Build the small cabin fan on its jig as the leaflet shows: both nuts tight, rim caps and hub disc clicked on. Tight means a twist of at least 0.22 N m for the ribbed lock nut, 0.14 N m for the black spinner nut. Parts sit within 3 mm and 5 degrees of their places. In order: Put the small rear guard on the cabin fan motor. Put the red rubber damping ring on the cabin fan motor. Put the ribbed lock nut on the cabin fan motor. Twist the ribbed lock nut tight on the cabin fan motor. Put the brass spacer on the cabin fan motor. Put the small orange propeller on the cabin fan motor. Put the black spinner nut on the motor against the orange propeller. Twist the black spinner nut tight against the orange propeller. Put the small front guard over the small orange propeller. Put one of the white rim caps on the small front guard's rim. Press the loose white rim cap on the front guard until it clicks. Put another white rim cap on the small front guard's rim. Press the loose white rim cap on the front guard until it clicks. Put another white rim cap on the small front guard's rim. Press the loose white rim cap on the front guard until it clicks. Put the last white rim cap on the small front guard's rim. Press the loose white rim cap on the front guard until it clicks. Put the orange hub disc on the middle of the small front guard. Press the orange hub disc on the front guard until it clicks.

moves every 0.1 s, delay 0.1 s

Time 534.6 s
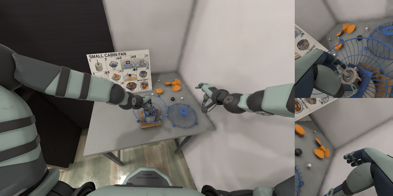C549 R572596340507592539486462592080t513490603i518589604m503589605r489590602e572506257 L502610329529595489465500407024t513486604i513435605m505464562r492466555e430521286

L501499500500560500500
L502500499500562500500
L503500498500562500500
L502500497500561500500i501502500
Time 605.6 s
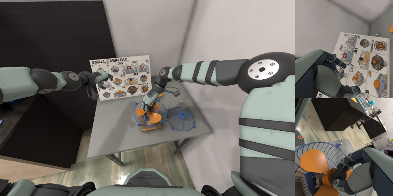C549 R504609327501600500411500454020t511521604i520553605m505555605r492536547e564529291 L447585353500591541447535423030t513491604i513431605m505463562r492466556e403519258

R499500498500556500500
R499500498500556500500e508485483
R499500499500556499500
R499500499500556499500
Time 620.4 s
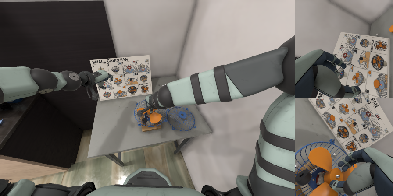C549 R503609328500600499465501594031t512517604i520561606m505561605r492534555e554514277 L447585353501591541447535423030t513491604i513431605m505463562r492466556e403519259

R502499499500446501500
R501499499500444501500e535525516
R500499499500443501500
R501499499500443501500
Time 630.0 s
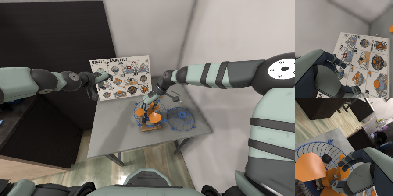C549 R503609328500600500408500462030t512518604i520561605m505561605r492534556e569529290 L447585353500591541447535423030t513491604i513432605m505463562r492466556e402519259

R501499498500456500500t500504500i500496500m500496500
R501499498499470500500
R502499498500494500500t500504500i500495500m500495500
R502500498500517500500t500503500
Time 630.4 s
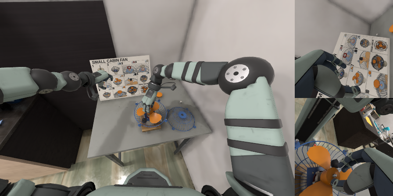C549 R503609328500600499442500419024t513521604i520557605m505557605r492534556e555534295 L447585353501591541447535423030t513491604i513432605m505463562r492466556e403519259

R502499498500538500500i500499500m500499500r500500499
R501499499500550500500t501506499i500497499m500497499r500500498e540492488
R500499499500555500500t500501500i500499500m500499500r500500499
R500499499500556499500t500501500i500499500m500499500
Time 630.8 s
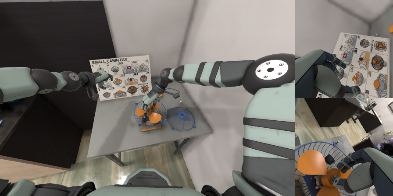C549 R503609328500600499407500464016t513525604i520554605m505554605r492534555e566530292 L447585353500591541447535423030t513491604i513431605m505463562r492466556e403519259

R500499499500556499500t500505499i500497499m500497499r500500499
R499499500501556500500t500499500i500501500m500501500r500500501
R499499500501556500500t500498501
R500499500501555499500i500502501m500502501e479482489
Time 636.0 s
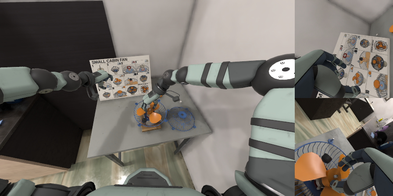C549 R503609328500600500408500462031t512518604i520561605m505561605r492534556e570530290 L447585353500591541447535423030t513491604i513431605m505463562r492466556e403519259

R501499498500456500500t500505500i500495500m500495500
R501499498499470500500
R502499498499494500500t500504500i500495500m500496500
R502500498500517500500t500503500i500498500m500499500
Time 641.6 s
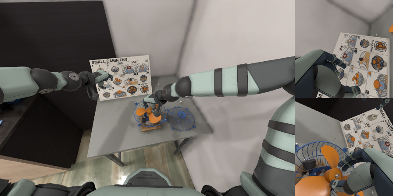C549 R503609328501600499419501559030t512518605i520561605m505561606r492534556e572522283 L446585353500591541447535423030t513491604i513431605m505463562r492466556e402519259

R500499499500443501500
R501499499500444501500
R501500498500444501500
R501500498500444501500
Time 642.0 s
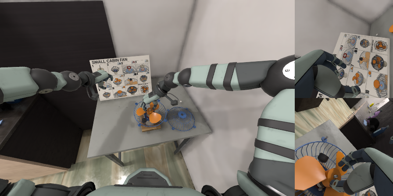C549 R503609328501600500402500482030t512518605i520561605m505561606r492534556e573529289 L447585353500591541447535423030t513491604i513431605m505463562r492466556e403519259

R501500498500446500500t500504500i500499500m500498500
R501499498500455500500t500506500i500495500m500494500
R501499498499469500500
R502500498499491500500i500495500
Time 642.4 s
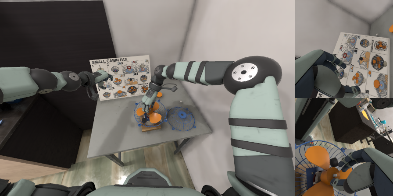C549 R503609328500600500438500422024t513522605i520559605m505557606r492534556e558533295 L447585353500591541447535423030t513491604i513431605m505463562r492466556e403519258

R502500498500511500500t500503499i500499500m500498499
R502499498500527500500t500501500i500498500m500499500
R501499499500535500500e532496493
R501499499500532500500t500499500
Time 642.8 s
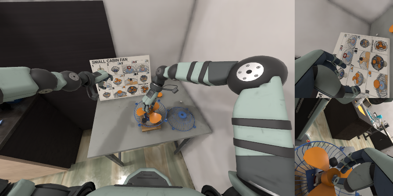C549 R503609328500600499423500436018t513525604i520556605m505554605r492534556e560533294 L447585353500591541447535423030t513491604i513431605m505463562r492466556e403519258

R501499499500524500500
R500499499500513500500
hold
hold
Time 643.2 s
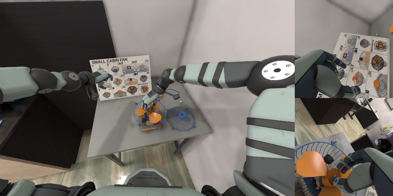C549 R503609328500600499408500461018t513524604i520555605m505554606r492534556e568531292 L447585353500591541447535423030t513491604i513431605m505463562r492466556e403519259

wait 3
R501499499
hold
hold
R502499499501500500500t500501500i500499500m500498500
R503499498t500505500i500496500m500494500
Ri500496500
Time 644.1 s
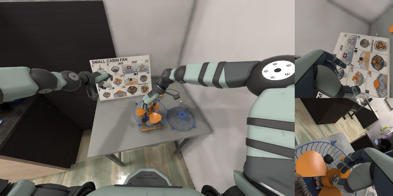C549 R503609328500600499408500461017t513524604i520554605m505554606r492534556e569531292 L447585353500591541447535423030t513491604i513431605m505463562r492466556e403519259

Ri500495500m500494499
R501499499501501500500t500504500i500495500m500494499
Rt500504500i500495500m500495500
R501499499500500500500t500504500i500495500m500495500
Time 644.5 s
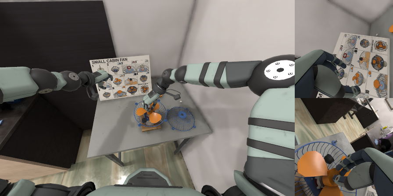C549 R504609328500600500408500461006t513529604i520549605m505547605r492534556e569531291 L447585353500591541447535423030t513491604i513431605m505463562r492466556e403519259

Rt500504500i500495500
Rt500504500i500495500
R501500499500501500500i500497500m500499500
R501500499500508500500t500507497i499497498m500496498r500500499
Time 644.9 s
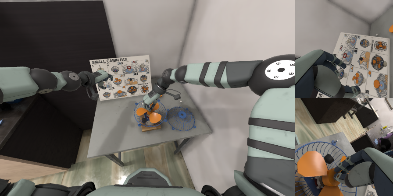C549 R504609328500600500408500461000t513533605i520544606m505543605r492534556e569531291 L447585353500591541447535423030t513491604i513431605m505463562r492466556e403519259

R501499499500515500500t500506497r500500498
R501499499500519500500t500508498i499496499m499494498r500500497
R501500499500520500500t501507498
R501500499500520500500t501508497i499495498m499493497r500500498
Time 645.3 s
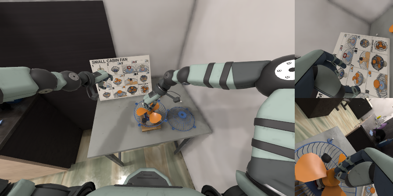C549 R504609328500600500402500478000t513536604i520543605m506543606r492534554e572530289 L447585353500591541447535423030t513491604i513431605m505463562r492466556e403519259

R501500499500520500500t501509497i498494498r500500498
R501500499500520500500t501510496i498495498m500493496r500500498e509499496
R501500498500520500500m500494496r500501498
R501500498500520500500t502513495i498494498m499491496
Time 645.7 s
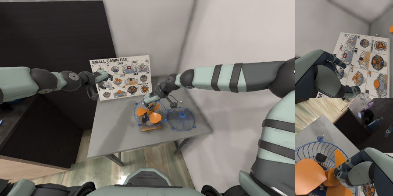C549 R504609328500600500400500508000t512536604i520541605m505542606r492534551e576528287 L447585353500591541447535423030t513491604i513431605m505463562r492466556e403519259

R501500498500520500500t502513494i498493497m499491495
R501500498500520500500t502514494m499490495
R500500498500520500500t502511496i498495498m500495496
R500500497500519500500t501510496
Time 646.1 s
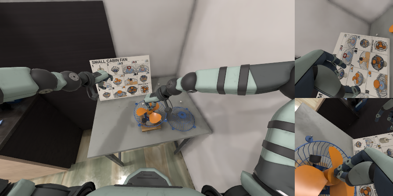C549 R504609328500600500409500541000t513537604i520540605m506541606r492535550e577525284 L447585353500591541447535423030t513491604i513431605m505463562r492466556e403519259

R500500496500519500500
R500500497500520499500t502514494i498494497m498493496
R499501497500520500500t503517493i498492497m498491495
R499500498500520500500t503519492i498491496m499490495
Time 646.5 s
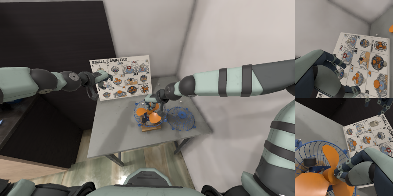C549 R504609328500600500424500565000t511537603i519540605m504541605r492535550e573522282 L447585353500591541447535423030t513491604i513431605m505463562r492466556e402519259

R500500499500520500500t504521490i498490495m501490494r500501499
R500500500500520500500t505520490r500501498
R500500500500520500500t504516492i498491496m501490495
R500500500500520500500t503510495i500493497m501492496
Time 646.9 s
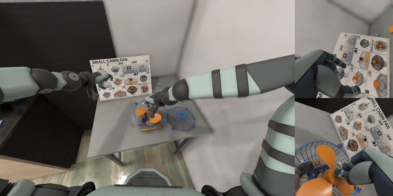C549 R504609328500600500443500582000t511540603i517540605m503540605r492535549e568519281 L447585353500591541447535423030t513491604i513431605m505463562r492466556e403519259

R500501499500520500500t503505498i501496499m501495498r500500501
R499501499500520500500t501503499i500497499m500496498r500499502e477497500
R499501498500520500500r500499503
R499501498500520500500t500501500i499498499m500499499
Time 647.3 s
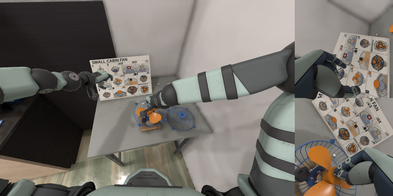C549 R504609329500600501473499596000t513539603i520541605m505540605r492535550e556516280 L447585353500591541447535423030t513491604i513431605m505463562r492466556e403519259

R500501498500518500500r500499502
R500501498500511500500t500502499r500500502
Ri499498499
Rt501504499i499497499m500497498r500500501
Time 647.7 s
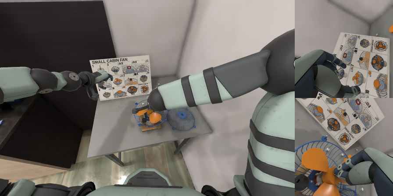C549 R504608329500600501494499600000t512539603i520541605m505541605r492534552e550515279 L447585353500591541447535423030t513491604i513431605m505463562r492466556e403519259

R500501498499500500500t501507497i499496498m499496497
Rt501508497r500500499
Rt501507497
R500501499t502509496i498495498m500495497r500500498
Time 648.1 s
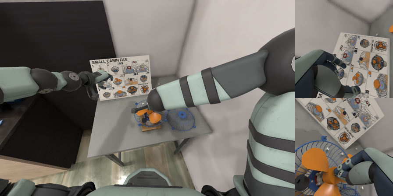C549 R504609328500600501495499600000t512540603i520540605m504541605r492534553e550515279 L447585353500591541447535423030t513491604i513431605m505463562r492466556e403519259

Rt502510496m500494497
Rt502512495i498495497m500493496
Rt502510496i498496499m500495497
Rt501500499i500504500m501503499r500500501
Rt501485502i501514502m501513501r500500504
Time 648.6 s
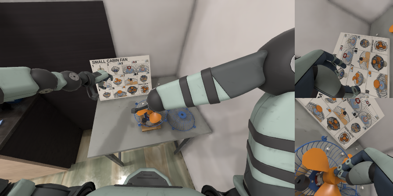C549 R504609329500600501495499600000t512540603i520541605m505541605r492534551e550515279 L447585353500591541447535423030t513491604i513431605m505463562r492466556e403519259

Rt501479502i501519501m501518502r500499505
Rt500478503i501515501m500514501
Rt500486500i499511499m500510500
Rt500494500i499505499
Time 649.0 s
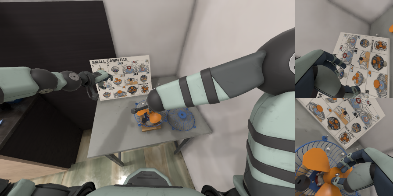C549 R504609328500600500494500600023t513521605i521557606m505557606r492533556e550516279 L447585353500591541447535423030t513491604i513432605m505463562r492466556e403519259

hold
hold
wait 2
R501499499
R501499499500496500500
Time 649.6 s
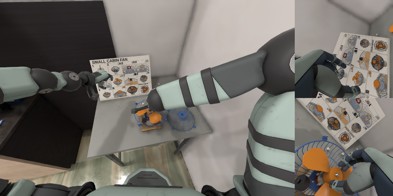C549 R504609328500600500494500600031t513517605i520561605m505561605r492533556e550516279 L447585353500591541447535423030t513491604i513431605m505463562r492466556e403519259

R501499499500485500500
R501500499500471500500
R502500499500458501500
R502500499500449501500
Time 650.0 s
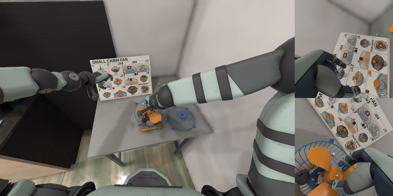C549 R504609328501600500466500594031t513517605i520561605m505561605r492533556e557516280 L447585353501591541447535423030t513491604i513431605m505463562r492466556e403519259

R502499499500444500500
R501499499500443500500e533525512
R500499498500442501500
R501499498500442501500
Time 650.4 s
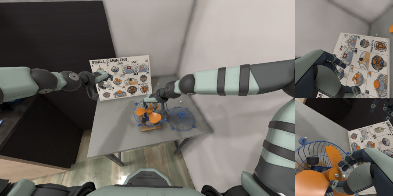C549 R503609328501600500409501541031t513517605i520561605m505561605r492533556e575524284 L446585353500591541447535423030t513491604i513432605m505463562r492466556e402519259

R501499499500442500500
R501500499500443500500
R501500498500443500500
R501500498499446500500
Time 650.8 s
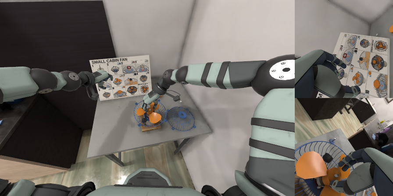C549 R504609328500600501409501459031t513517605i520561605m505561605r492533556e570530291 L447585353500591541447535423030t513491604i513431605m505463562r492466556e403519259

R501499498499457500500
R501499498500470500500
R502499498500485500500
hold
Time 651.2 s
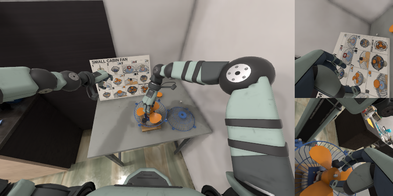C549 R504609328500600500445501416031t513517605i520561605m505561605r492533556e555533295 L447585353500591541447535423030t513491604i513431605m505463562r492466556e403519258

hold
R501500499
hold
hold
hold
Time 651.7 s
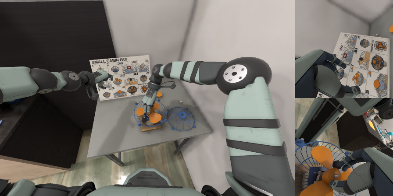C549 R504609328500600500446500416031t513517605i520561605m505561605r492533556e554534295 L447585353500591541447535423030t513491604i513431605m505463562r492466556e403519258

hold
Rt500504500i500498500m500497500
Rt500507500i500496500m500495500
R500500499500501500500i500496500m500495500
Rt500506500i500496500m500495500
Rt500505500i500496500m500495500
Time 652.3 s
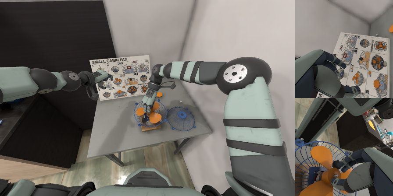C549 R504609328500600500446500416022t513523605i520558605m505557605r492533556e554534296 L447585353500591541447535423030t513491604i513431605m505463562r492466556e403519259

Rt500505500i500496500m500495500
Rt500505500i500496500m500494500
Rt500505500i500496500m500494500
Rt500505500i500495500m500494500
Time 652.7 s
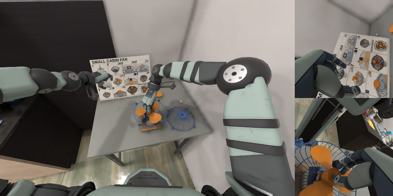C549 R504609328500600500445500416011t513528605i520553605m505551606r492533556e554534296 L447585353500591541447535423030t513491604i513431605m505463562r492466556e403519258

Ri500495500m500494500
Rt500500499i500495500m500495499
R501499499500506500500i500495500
R501499498500517500500i500495500m500498500
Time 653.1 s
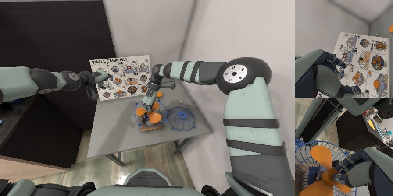C549 R504609328501600500445500417002t513531605i520547605m505543605r492533556e555534295 L447585353500591541447535423030t513491604i513431605m505463562r492466556e403519258

R501499498501525500500t500502500i500498500m500499500
R501499499501527500500t500509498i499498499m500497499r500501499
R501499499500528500500t501510497i499498498m500497498r500500498
R501499499500528500500t500508498r500500498e526499495
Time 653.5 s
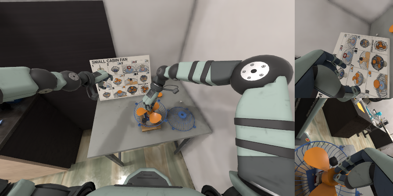C549 R504609328501600500422501437000t513532604i520544605m505541605r492533556e562532294 L447585353500591541447535423030t513491604i513431605m505463562r492466556e403519258

R500500498500528500500r500500498
R501500498500528500500t500506498m499496498
R501500499500529500500t501507497i500497499r500501498
R501500499500529500500t501508497m499495498
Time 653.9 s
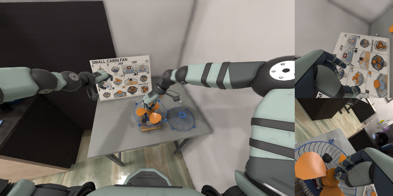C549 R504609328501600500403501474000t513535604i519543604m506542605r492534553e572531291 L447585353500591541447535423030t513491604i513431605m505463562r492466556e403519259

R500500499501528501500t501509497i499496499r500501498
R500500499501528500500t501510496m500495497
R500500499500528500500t501511496i499495498m500495497
R500500499500528500500t501511495m499494497r500500499
